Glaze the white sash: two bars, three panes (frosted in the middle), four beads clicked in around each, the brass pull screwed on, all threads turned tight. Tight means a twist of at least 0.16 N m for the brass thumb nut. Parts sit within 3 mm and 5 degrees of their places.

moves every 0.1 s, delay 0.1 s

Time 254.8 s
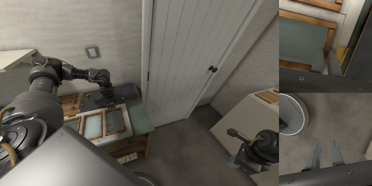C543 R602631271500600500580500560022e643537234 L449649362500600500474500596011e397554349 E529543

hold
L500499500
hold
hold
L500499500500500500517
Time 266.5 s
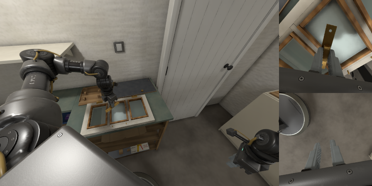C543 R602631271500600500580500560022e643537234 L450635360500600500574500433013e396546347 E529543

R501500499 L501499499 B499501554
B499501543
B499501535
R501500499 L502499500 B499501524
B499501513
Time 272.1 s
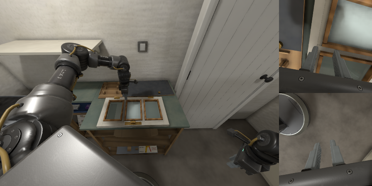C543 R602631270500600500580500560022e644537234 L473639388499600499500499400034e428544359 E529543

L482503563
L485502551
L490502536501500500500
L495501519
hold
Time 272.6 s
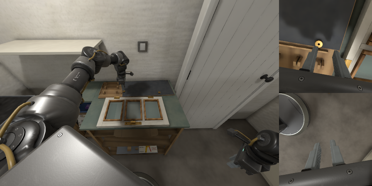C543 R602631270500600500580500560022e643537233 L465640415500600499500499400034e444550360 E529543

L500500501
hold
hold
hold
L500506501501500497500
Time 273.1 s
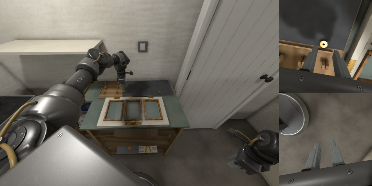C543 R602631270500600500580500560022e643537233 L465640417500600499500499400034e447551360 E529543

L499512501501500493500
L498519502501500489500e479519500
L498522503500500489500e485521499
L498524503500500492500e492520499
L500521501e499517500
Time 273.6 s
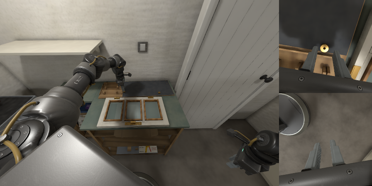C543 R603632270500600500580500560022e644538234 L465647418512599500500500400034e441558361 E529543

L502511500
hold
L500500500
hold
hold
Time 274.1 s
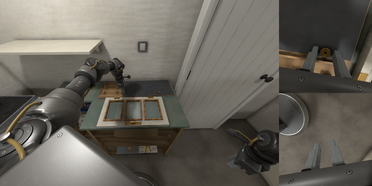C543 R602631270500600500580500560022e643537234 L465652419515599500500500400034e441562360 E529543

L500500500500500500466
hold
hold
hold
hold
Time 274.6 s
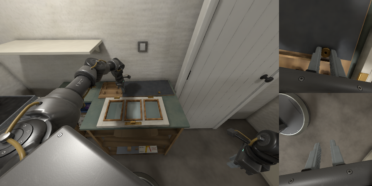C543 R602631270500600500580500560022e643537233 L465652419515599500500500400019e441562360 E529543

hold
L501493497
L504482491
L510477477
L517482459
L523488445
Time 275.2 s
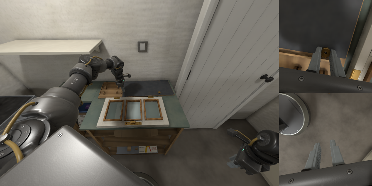C543 R602631270500600500580500560022e643537233 L467647415515599500500500400019e434557360 E529543

L528491437
L530492435
L530493434
Re500499500 L530493433e495497498
L529493433
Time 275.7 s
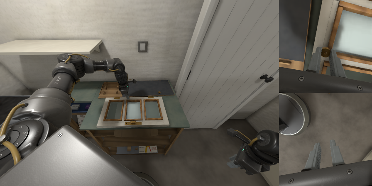C543 R602631270500600500580500560022e643537233 L480642382515599501500501400019e418554357 E529543

L530493432
L530493433
L529493434
Re500500500 L529494435e538496508
L527494440e545492507
